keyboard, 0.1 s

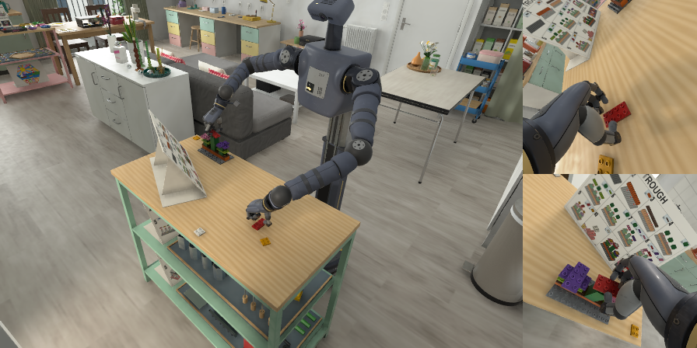R -223 774 1454, 0 100 0, -70 0 -72, 16, tips 16 25 107, 17 67 108, 7 45 62, -10 43 56, -22 42 51. L 15 873 925, 0 100 0, 76 0 -65, 24, tips 17 -19 107, 16 -74 108, 6 -43 74, -10 -40 66, -21 -39 59. Base. Camera 893, 1 57 82, 100 -3 0

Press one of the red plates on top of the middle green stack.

R> f1 k2 l2 x15
